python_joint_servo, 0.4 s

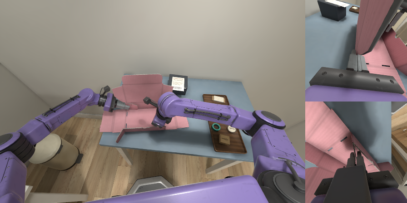R joints 57 44 108 124 -89 -100 -134, 417 -66 61, 18 22 -96, -86 51 -5, 8. L joints 64 39 94 69 -15 -71 103, 555 77 36, -10 -90 -43, -99 11 0, 5. Torso joints 726. Base. Head -8 53. Camera 124 -10 634, 60 -8 -80, -14 -99 0
right.servo_j([0.996, 0.764, 1.886, 2.169, -1.546, -1.747, -2.338])
right.gripper.move(0.008)
left.servo_j([1.125, 0.676, 1.643, 1.199, -0.258, -1.231, 1.793])
left.gripper.move(0.005)
torso.move(0.726)
base.move(0.000, 0.000, 0.000)
head.move(-0.139, 0.926)

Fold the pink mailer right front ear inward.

right.servo_j([1.113, 0.822, 1.901, 2.203, -1.393, -1.834, -1.654])
right.gripper.move(0.009)
left.servo_j([1.123, 0.679, 1.646, 1.203, -0.261, -1.223, 1.786])
left.gripper.move(0.000)
